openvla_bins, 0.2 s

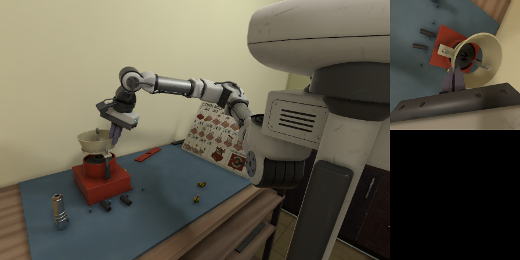R -284 35 679, -39 86 33, -90 -43 6, 3. Base. Camera 1362, 7 -95 -30

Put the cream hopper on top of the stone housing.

127 143 133 128 128 128 1 128 128 128
